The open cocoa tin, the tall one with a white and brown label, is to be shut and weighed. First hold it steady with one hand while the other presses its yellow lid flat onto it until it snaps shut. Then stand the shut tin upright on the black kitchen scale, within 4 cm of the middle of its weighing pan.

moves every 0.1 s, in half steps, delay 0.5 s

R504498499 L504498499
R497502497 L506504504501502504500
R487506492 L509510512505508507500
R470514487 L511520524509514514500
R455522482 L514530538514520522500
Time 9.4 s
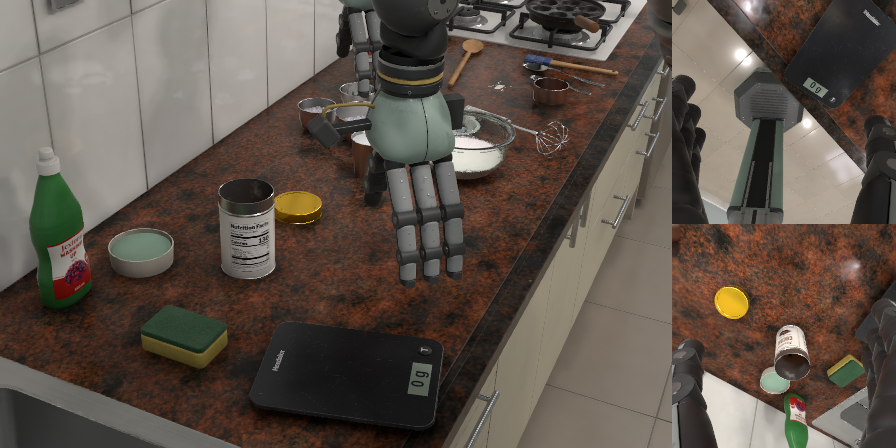C531 R512617553500600501533501406126t500425645i523574647m500574647r477574647e566533500 L519619446500600500468500595126t500576645i523426647m500426647r477426647e592542414

R441532479 L516538551517528530500
R429538474 L517542560519532536500
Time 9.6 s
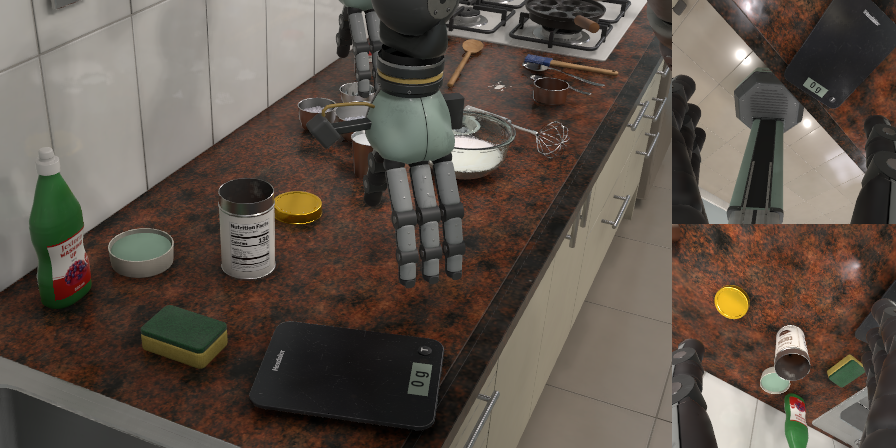C531 R512617553500600501533500406126t500425645i523574647m500574647r477574647e566533500 L519619446499600500468500595126t500576645i523426647m500426647r477426647e592542414

R420544473 L518546568519532540500
R420544473 L519548570517532541500
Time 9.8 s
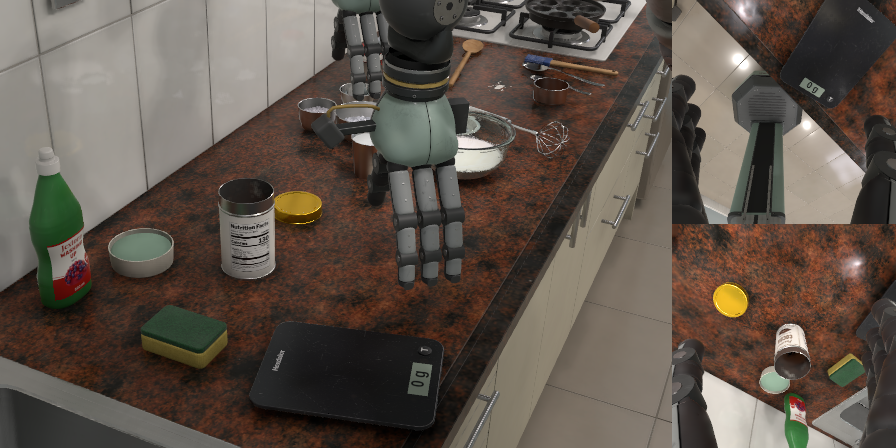C531 R509618552500600501533500406126t500425645i523574647m500574647r477574647e565534500 L520620448496600502472497596126t500576645i523426647m500426647r477426647e592542411

R428538477 L519548570516532543500
R440532481 L519548570514530544500
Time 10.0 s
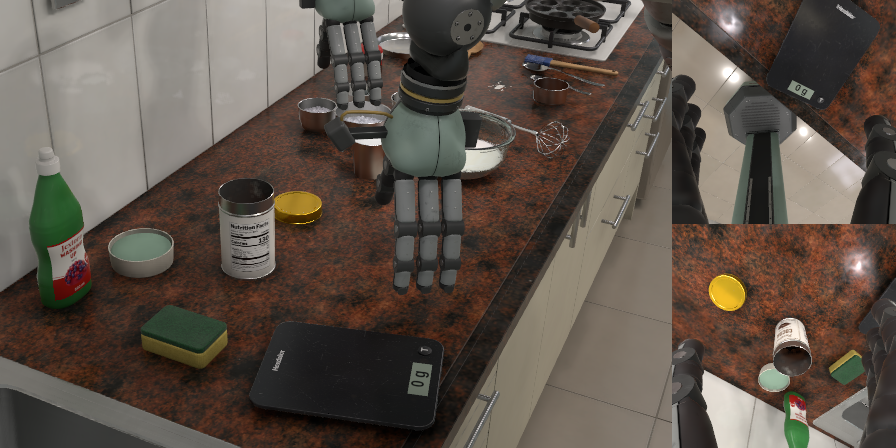C531 R504621550501600501533500406126t500425645i523574647m500574647r477574647e563536502 L521624453487599509480489597126t500576645i523426647m500426647r477426647e592542402

R455522482 L521550569512528547500
R470514487499500503500 L520550567511528547500
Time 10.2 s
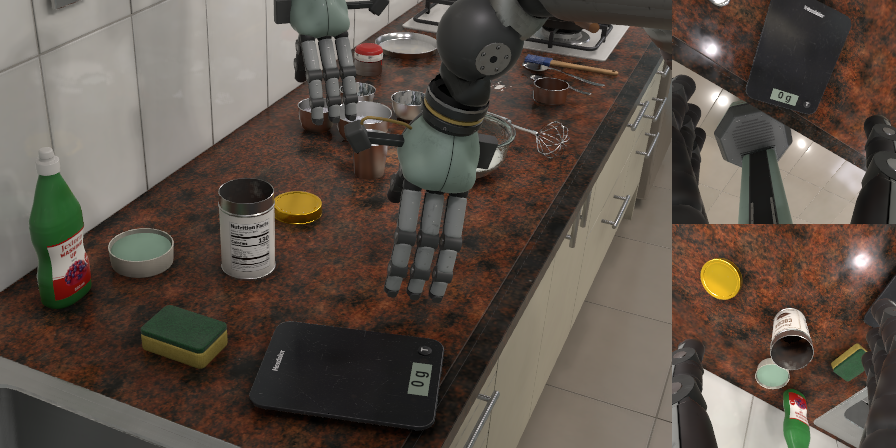C531 R495626547501600501533500406126t500425645i523574647m500574647r477574647e559539505 L522629460475595518495480598126t500576645i523426647m500426647r477426647e592545394

R485506493 L520550567508526550500e466552517
L519552570506524551500e462560531
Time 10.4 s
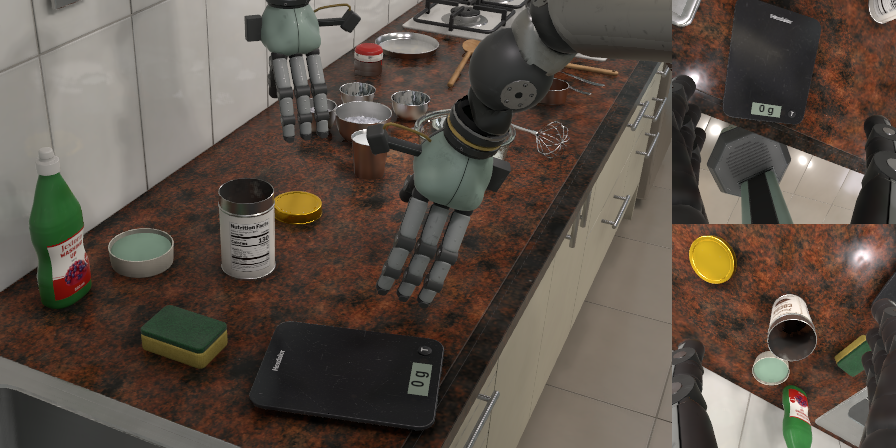C531 R486631545501600501533500406126t500425645i523574647m500574647r477574647e554543509 L524634468463589527510475596126t500576645i523426647m500426647r477426647e591548389

L517552570506522551500e459570540
R504498499 L516552569504518554500e459574553
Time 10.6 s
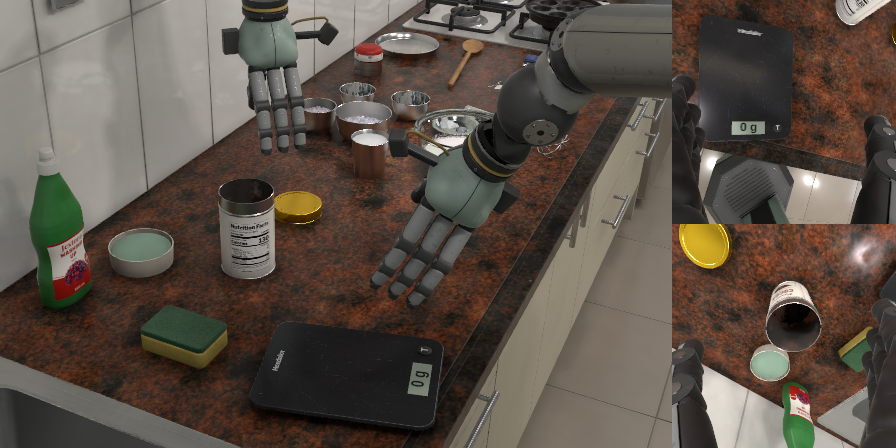C531 R479635543501600501533500406126t500425645i523574647m500574647r477574647e550547513 L525639477452580536525473593126t500576645i523426647m500426647r477426647e589552386

L514546563503514550500e465564568
L512544557500510540500e474548586
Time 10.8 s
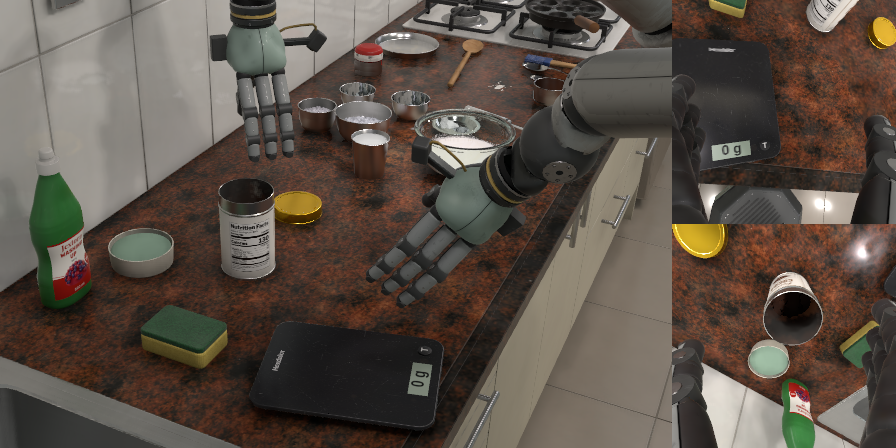C531 R476636542500600500533500406126t500425645i523574647m500574647r477574647e548550515 L527645486441566546542477588126t500576645i523426647m500426647r477426647e585559388

L507534544499506528500
L510524535
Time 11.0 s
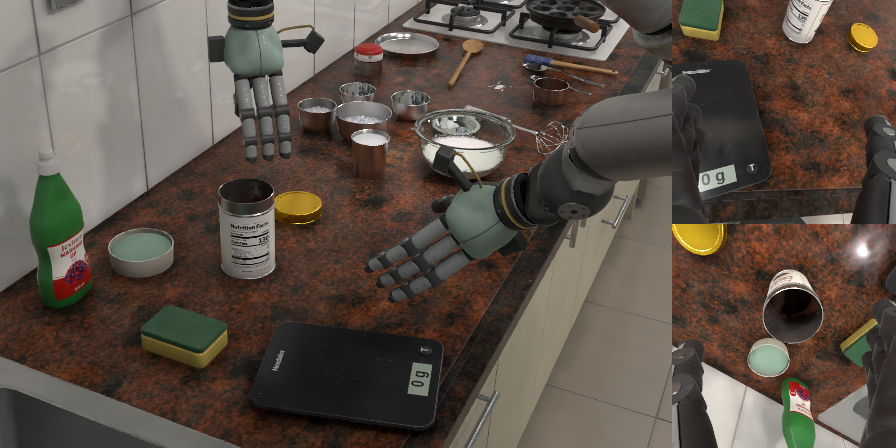C531 R476636542500600500533500406126t500425645i523574647m500574647r477574647e548550515 L529651494433553552552484584126t500576645i523426647m500426647r477426647e580566392

L507512521
hold
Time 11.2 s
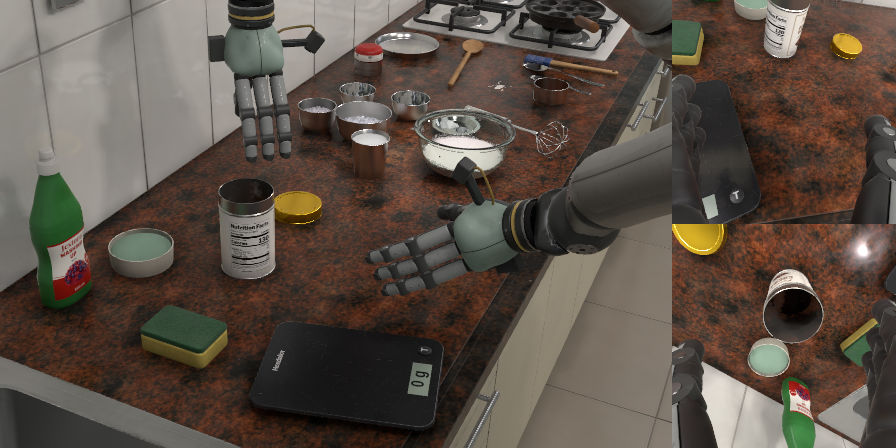C531 R476636542500600500533500406126t500425645i523574647m500574647r477574647e548550515 L531656502427540556559493581126t500576645i523426647m500426647r477426647e576573400

hold
hold
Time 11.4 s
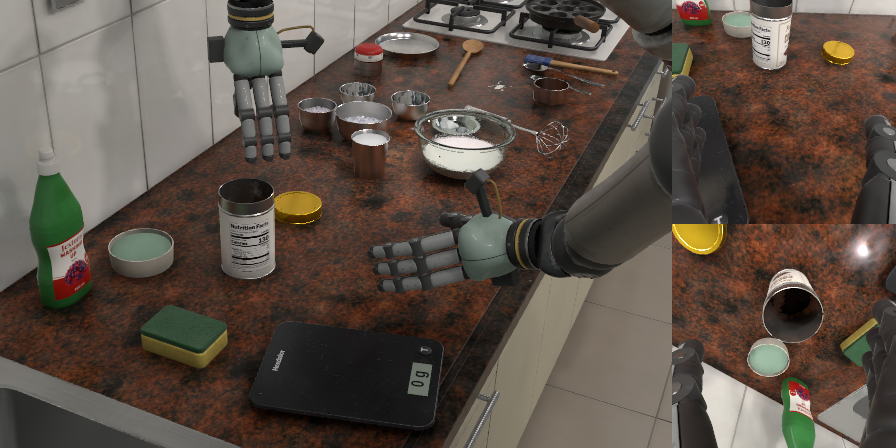C531 R476636542500600500533500406126t500425645i523574647m500574647r477574647e548550515 L531660507425532558561500579126t500576645i523426647m500426647r477426647e575577409

hold
hold
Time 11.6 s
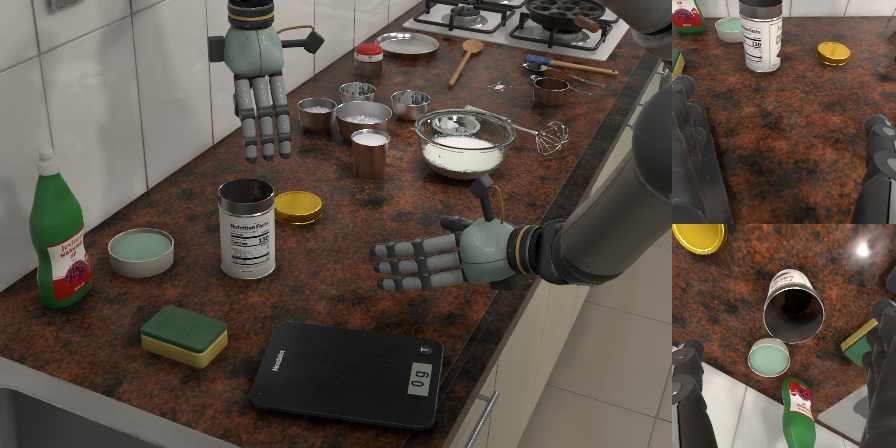C531 R476636542500600500533500406126t500425645i523574647m500574647r477574647e548550515 L532661509425531558561500579126t500576645i523426647m500426647r477426647e574578411

hold
R508496497 L506498498
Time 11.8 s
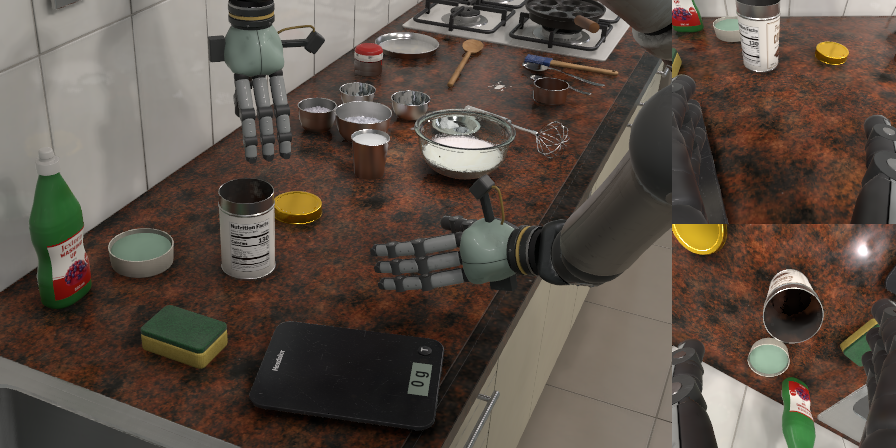C531 R476636542500600500533500406126t500425645i523574647m500574647r477574647e548550515 L532661510425531558561500579126t500576645i523426647m500426647r477426647e574579412

hold
hold
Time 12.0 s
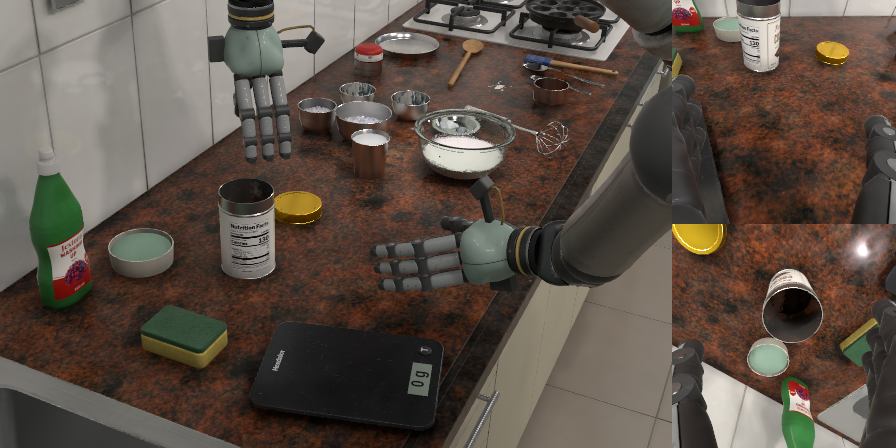C531 R476636542500600500533500406126t500425645i523574647m500574647r477574647e548550515 L532661510425531558561500579126t500576645i523426647m500426647r477426647e574579412

hold
R502504499
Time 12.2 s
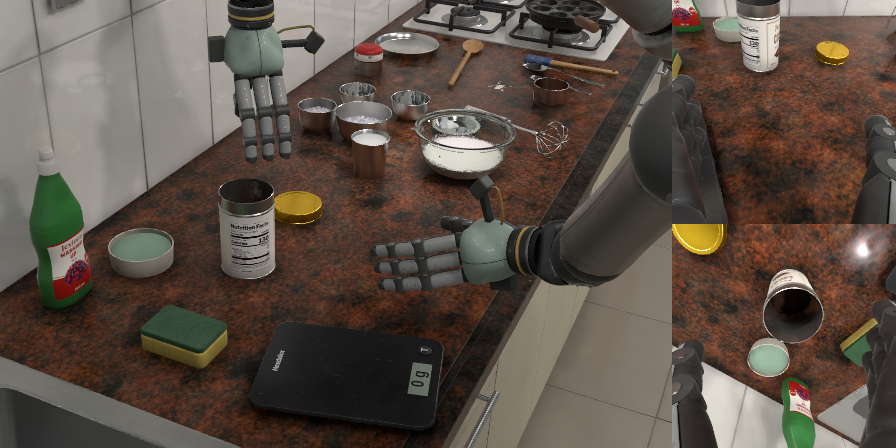C531 R476636542500600500533500406126t500425645i523574647m500574647r477574647e548550515 L532661510425531558561500579126t500576645i523426647m500426647r477426647e574579412

R497534491t500503500i500496500m500496500r500496500
R489568483t500507500i500493500m500493500r500493500
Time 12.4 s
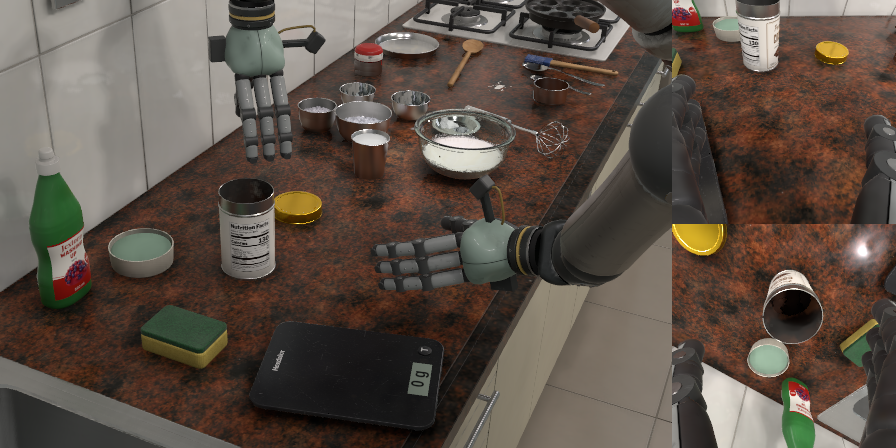C531 R476636542500600500533500406126t500425645i523574647m500574647r477574647e548550515 L532661510425531558561500579126t500576645i523426647m500426647r477426647e574579412

R487588481t500510500i500490500m500490500r500490500 L502498499
R490592484t500511500i500490500m500490500r500490500
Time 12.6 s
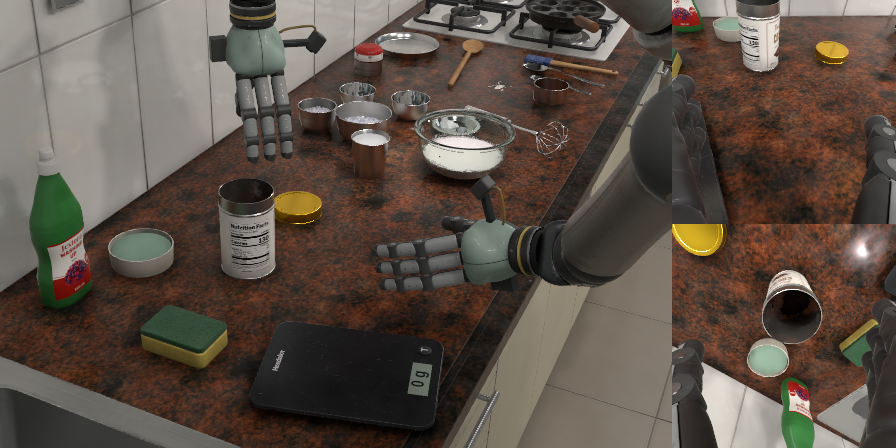C531 R476636541500600500533500406126t500425645i523574647m500574647r477574647e548550515 L532661510425531558561500579126t500576645i523426647m500426647r477426647e574579412

R497574491t500509500i500490500m500490500r500490500
R501548496501500502500t500507499i500490499m500490499r500490499
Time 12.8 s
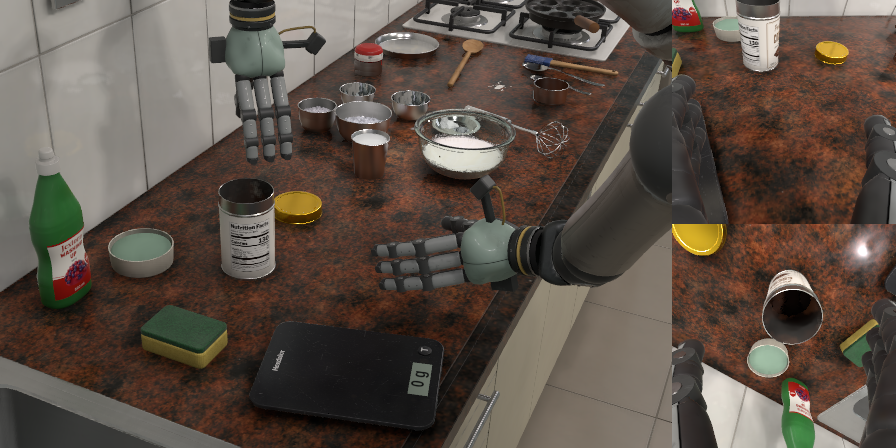C531 R476637542500600500533500406126t500425645i523574647m500574647r477574647e548550515 L532661510425531558561500579126t500576645i523426647m500426647r477426647e574579412

R504524499t500506499i500489499m500489499r500489499
R506508498t500506500i500489500m500489500r500489500
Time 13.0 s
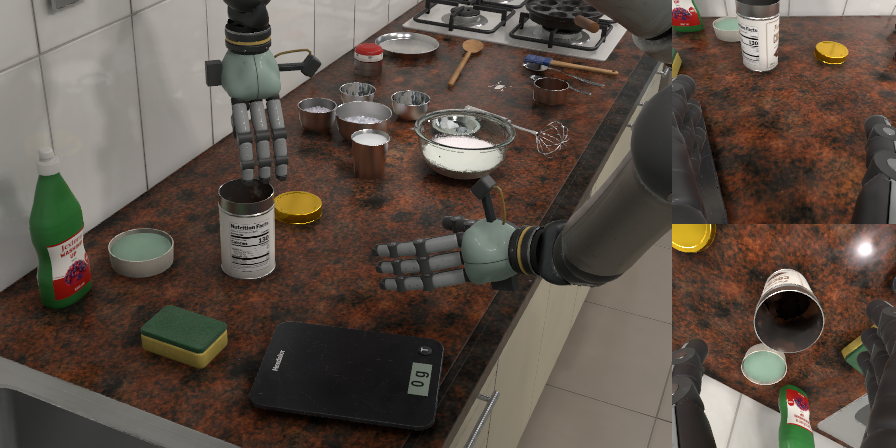C531 R474646539500600500533500406121t500429645i523568647m500568647r477568647e546554513 L532661510425531558561500579126t500576645i523426647m500426647r477426647e574579412

R504500499t500507500i500489500m500489500r500489500
Rt500508499i500489500m500489500r500489500
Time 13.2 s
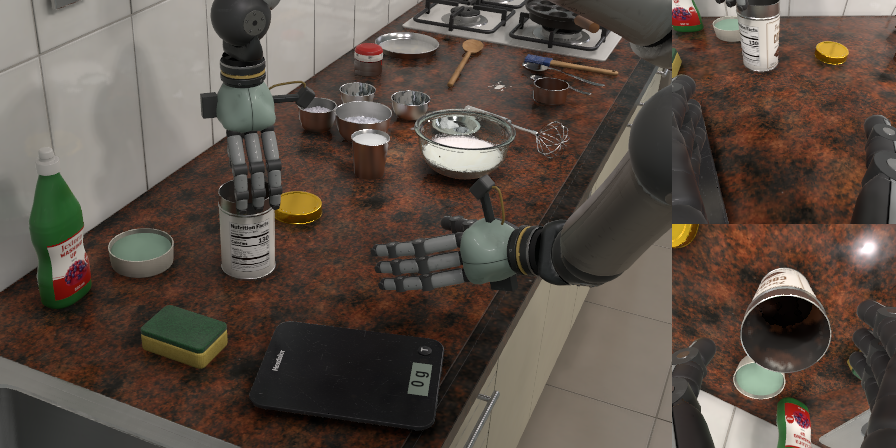C531 R473659538501600500533500406105t500437646i523560647m500560647r477560647e542562512 L532661510425531558561500579126t500576645i523426647m500426647r477426647e574579412

Rt500509500i500488500m500488500r500488500
R504498499t500510500i500488500m500502500r500488500
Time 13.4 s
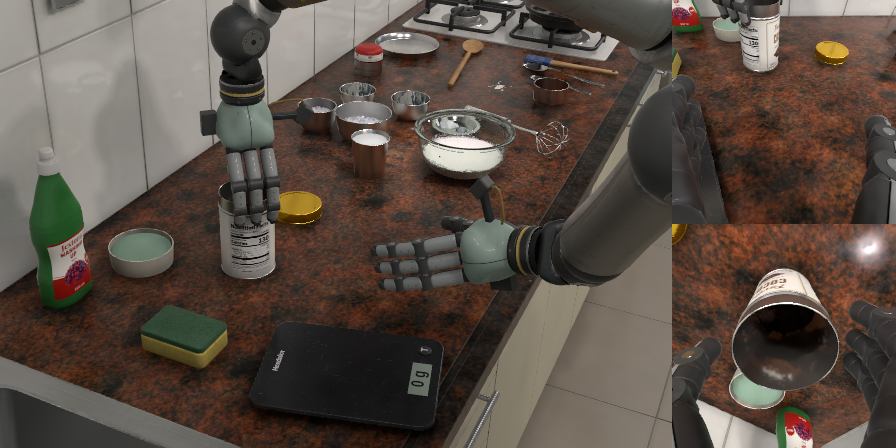C531 R473662538500600500533500406095t500441645i523553646m500554646r477554646e541564511 L532661510425531558561500579126t500576645i523426647m500426647r477426647e574579412

R504498499t500503500i500494500m500499500r500494500
Rt500510500m500493499
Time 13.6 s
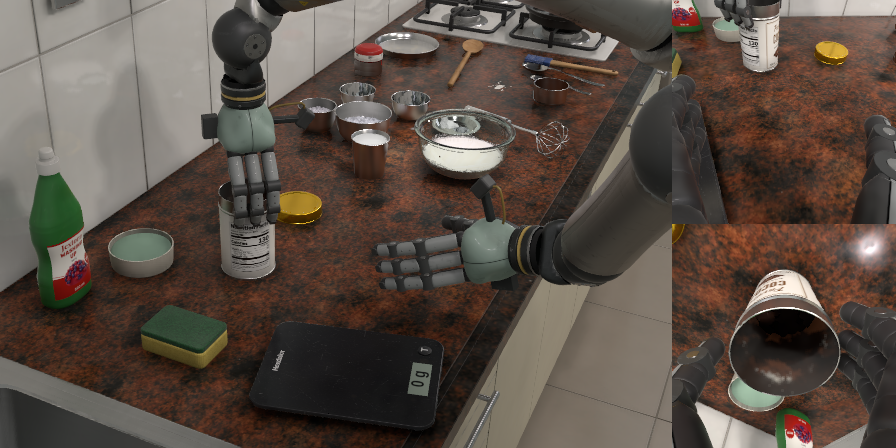C531 R473662538500600500533500406089t500443645i523549646m500549646r477549646e541564511 L532661510425531558561500579126t500576645i523426647m500426647r477426647e574579412

Rt500523498i500492499m500485499r500492499
Rt500534494i500486497m500481497r500486497
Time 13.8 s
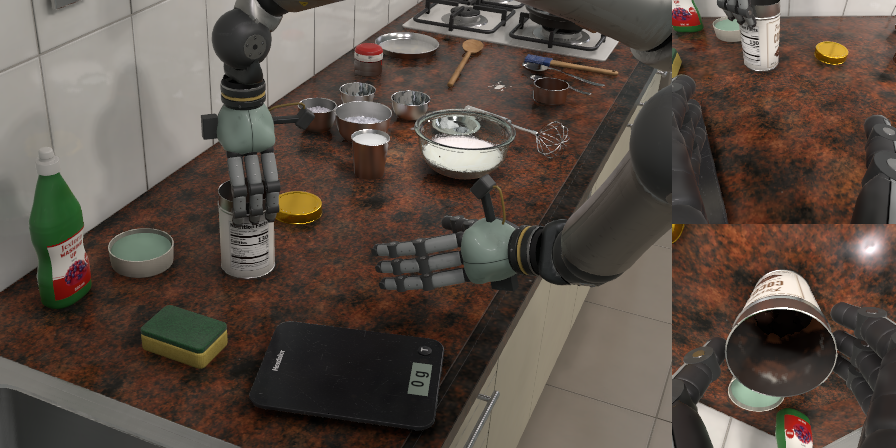C531 R473662538500600500533500406076t500448645i523541646m500541646r477541646e541564511 L532661510425531558561500579126t500576645i523426647m500426647r477426647e574579412

Ri500485497r500485497
Rt500535493i500480496m500475496r500481496
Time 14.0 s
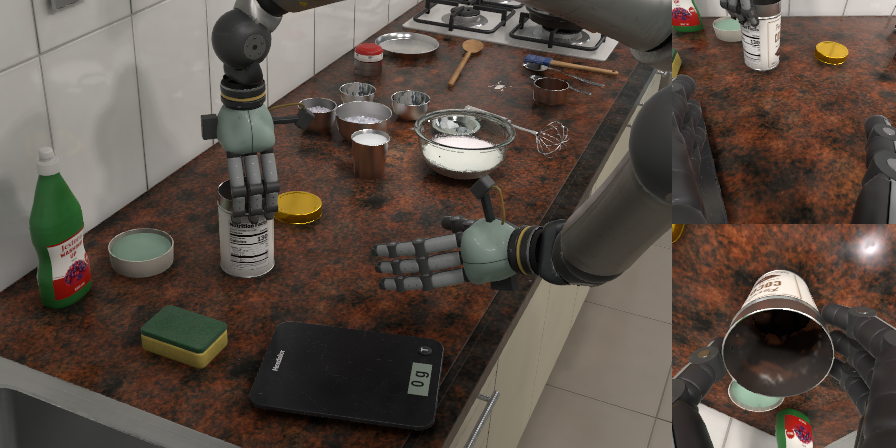C531 R473662538500600500533500406076t500450645i523535647m500543647r477535647e541564511 L532661510425531558561500579126t500576645i523426647m500426647r477426647e574579412

hold
R503496497r500481496
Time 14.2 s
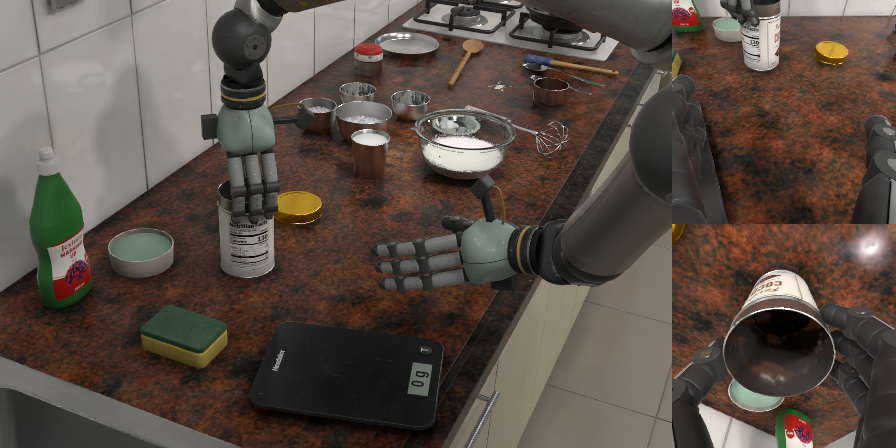C531 R473662538500600500533500406074t500451645i523536647m500542646r477536647e541564511 L532661510425531558561500579126t500576645i523426647m500426647r477426647e574579412

hold
hold
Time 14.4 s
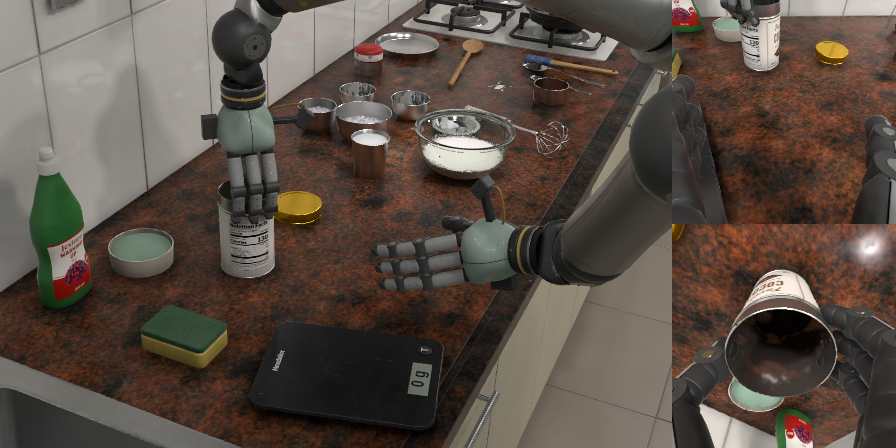C531 R473662538500600500533500406071t500453645i523535646m500542646r477534646e541564511 L532661510425531558561500579126t500576645i523426647m500426647r477426647e574579412

hold
R509484497
R517470494
R530456489
R548448485
R571456479
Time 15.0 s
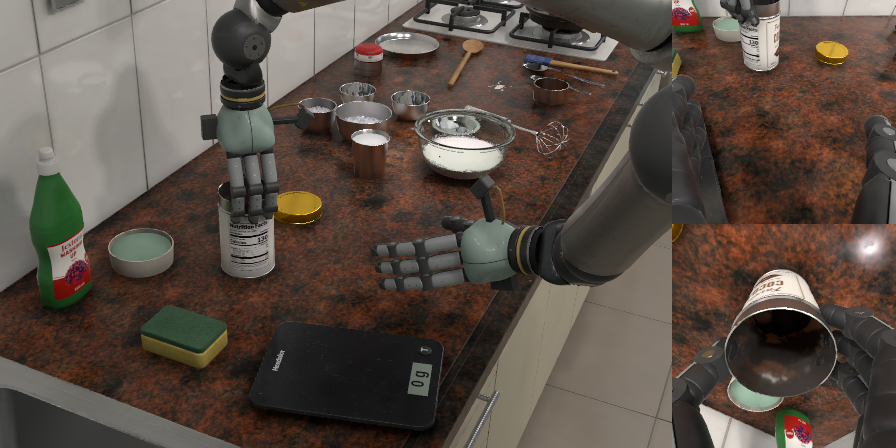C531 R473662538500600500533500406071t500453645i523535646m500542646r477534646e541564511 L532661510425531558561500579126t500576645i523426647m500426647r477426647e574579412

R590472472
R597494469
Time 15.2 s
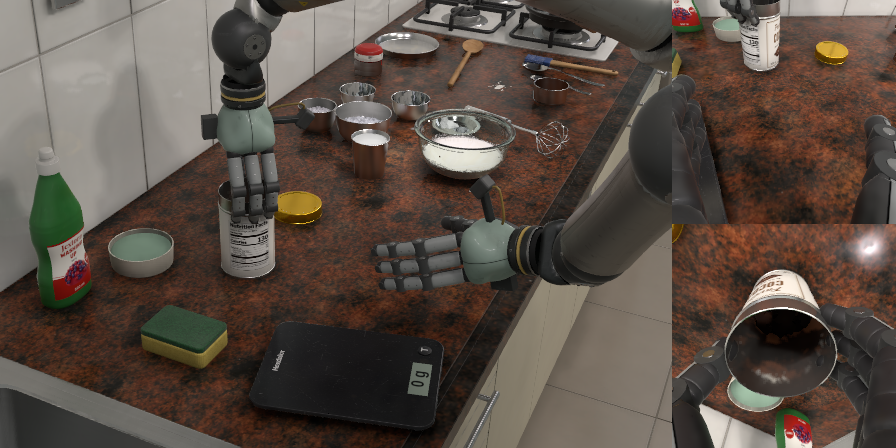C531 R473661538500600500533500406071t500453645i523535646m500542646r477534646e542563510 L532661510425531558561500579126t500576645i523426647m500426647r477426647e574579412

R595512470
R585526476
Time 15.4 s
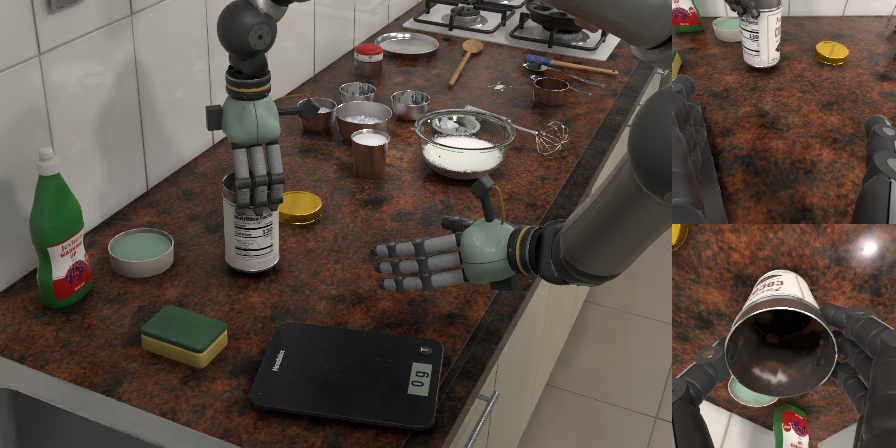C531 R476657537500600500533500406071t500453645i523535646m500542646r477534646e544560508 L532661510425531558561500579126t500576645i523426647m500426647r477426647e574579412

R570534481
R554534485
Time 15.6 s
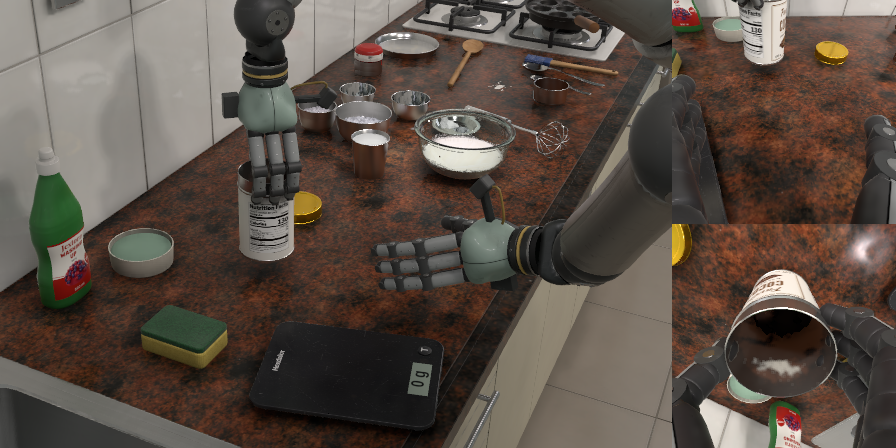C531 R483653535499600500533500406071t500453645i523535646m500542646r477534646e548555501 L532661510425531558561500579126t500576645i523426647m500426647r477426647e574579412

R536528489
R523520492
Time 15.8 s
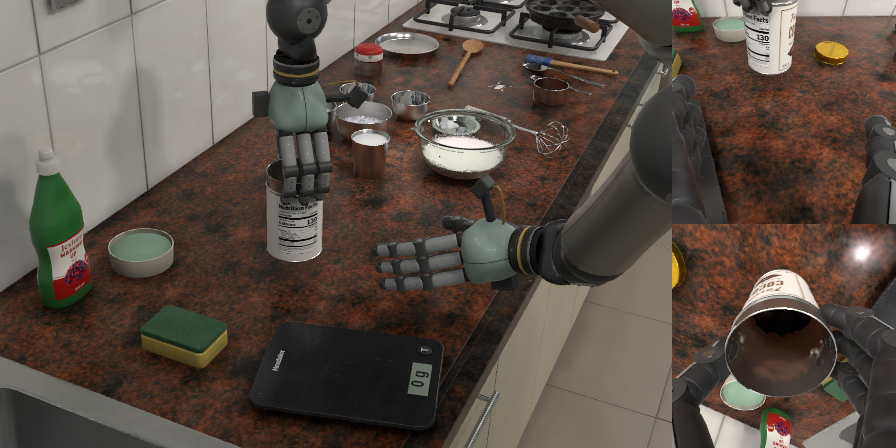C531 R493652531499600500533500406071t500453645i523535646m500542646r477534646e553552492 L532661510425531558561500579126t500576645i523426647m500426647r477426647e574579412

R517514494
R509506497
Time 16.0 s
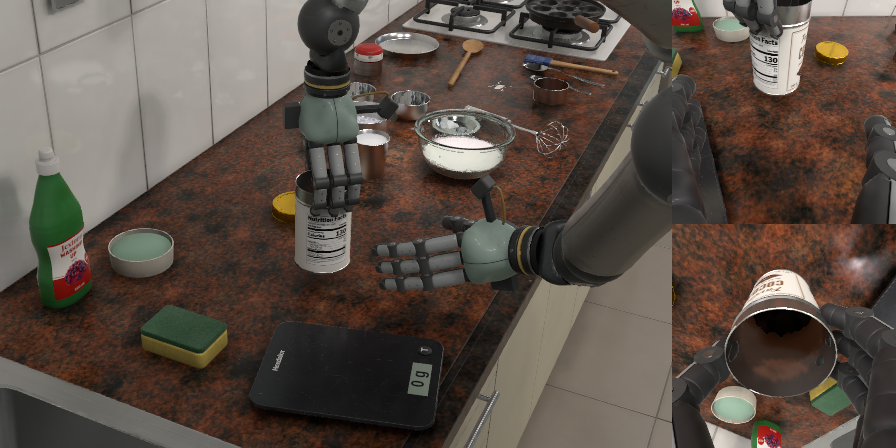C531 R502655529499600500533501406071t500453645i523535646m500542646r477534646e557552485 L532661510425531558561500579126t500576645i523426647m500426647r477426647e574579412

R506500498
hold
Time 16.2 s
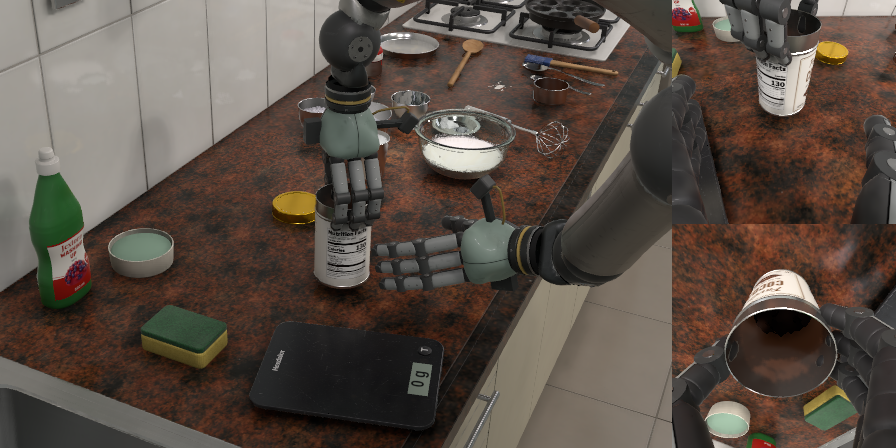C531 R508659527500600500533500406071t500453645i523535646m500542646r477534646e558553481 L532661510425531558561500579126t500576645i523426647m500426647r477426647e574579412

hold
hold
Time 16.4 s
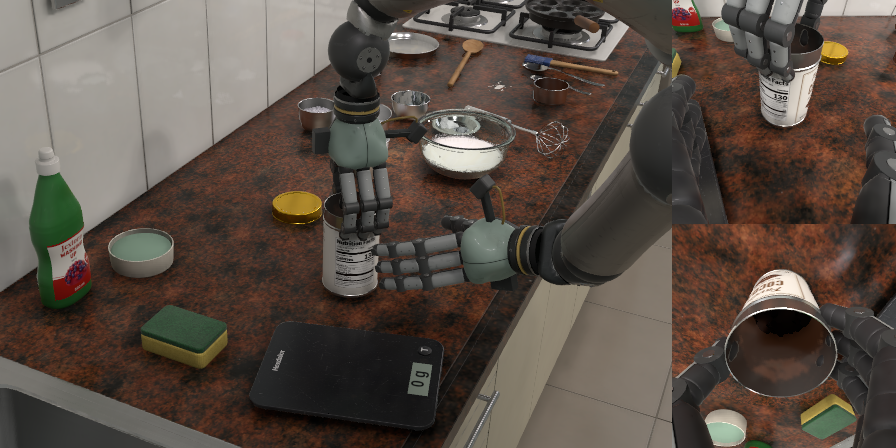C531 R511662526500600500533500406071t500453645i523535646m500542646r477534646e559555479 L532661510425531558561500579126t500576645i523426647m500426647r477426647e574579412

hold
Rt500527496i500486497m500481498r500486497
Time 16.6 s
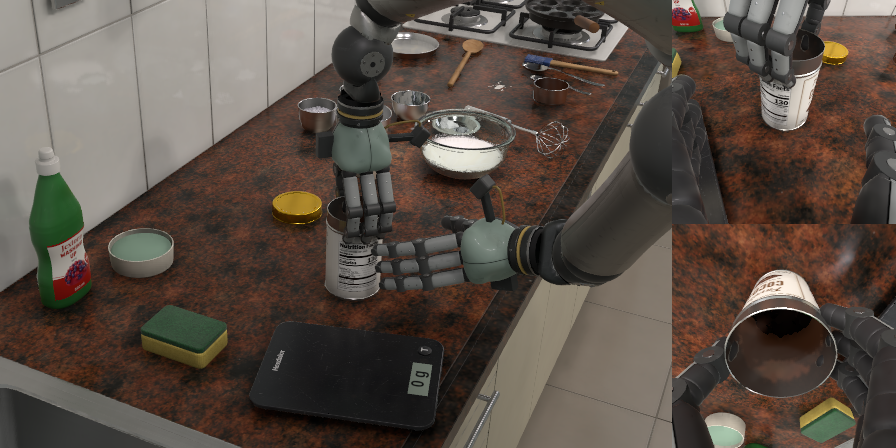C531 R512662526500600500533500406071t500453645i523535646m500542646r477534646e559555479 L532661510425531558561500579126t500576645i523426647m500426647r477426647e574579412

Rt500509500i500495500m500494500r500495500
R502498499t500499500i500501500m500501500r500501500
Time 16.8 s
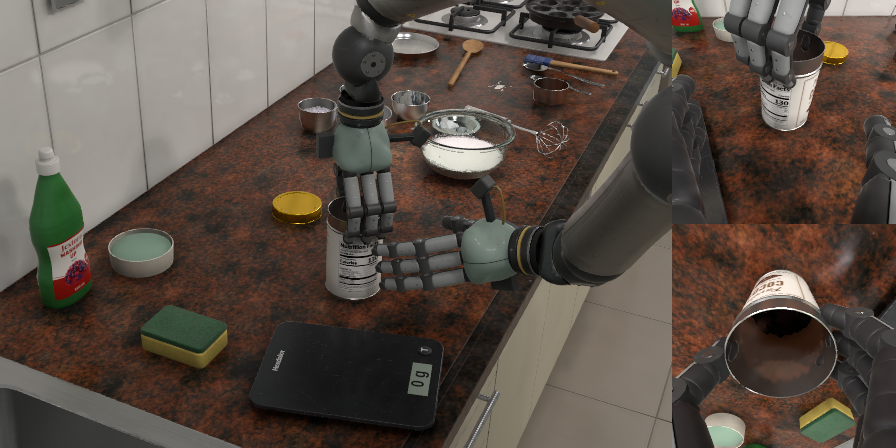C531 R512662526500600500533500406071t500453645i523535646m500542646r477534646e559555479 L532661510425531558561500579126t500576645i523426647m500426647r477426647e574579412

hold
Ri500501500m500501500r500501500
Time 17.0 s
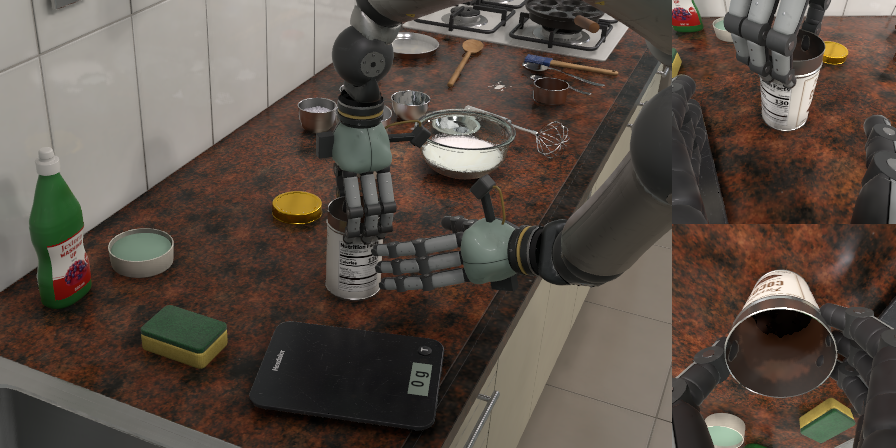C531 R512662526500600500533500406071t500453645i523535646m500542646r477534646e559555479 L532661510425531558561500579126t500576645i523426647m500426647r477426647e574579412

R504496499t500501500i500501500m500501500r500501500
Rt500498500i500503500m500503500r500503500
